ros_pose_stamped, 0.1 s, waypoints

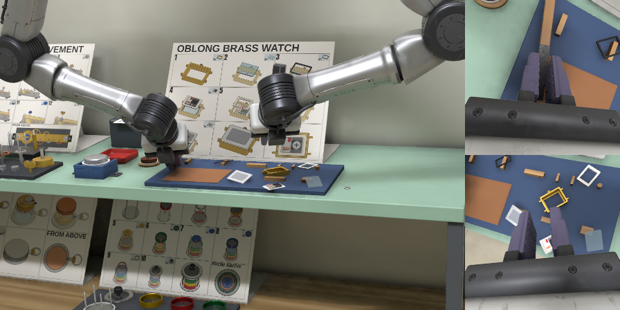R 193 -116 969, 75 33 -57, 40 -92 0, 21. L 254 135 895, 71 13 -69, 24 -97 6, 12. Base. Camera -1285 -562 1331, 91 33 -25, 33 -94 -5
right_pose: {position: {x: 0.1932, y: -0.1158, z: 0.9689}, orientation: {x: -0.868, y: -0.182, z: -0.452, w: 0.095}}
right_gripper: {position: 0.0209}
left_pose: {position: {x: 0.2536, y: 0.1349, z: 0.8947}, orientation: {x: -0.911, y: -0.126, z: -0.392, w: 0.019}}
left_gripper: {position: 0.0119}
base: {forward: 0.0000, left: 0.0000, turn_left: 0.000}

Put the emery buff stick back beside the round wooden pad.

right_pose: {position: {x: 0.1929, y: -0.1157, z: 0.9690}, orientation: {x: -0.868, y: -0.182, z: -0.452, w: 0.095}}
left_pose: {position: {x: 0.2535, y: 0.1349, z: 0.8835}, orientation: {x: -0.911, y: -0.124, z: -0.392, w: 0.018}}
left_gripper: {position: 0.0000}
base: {forward: 0.0000, left: -0.0001, turn_left: 0.000}
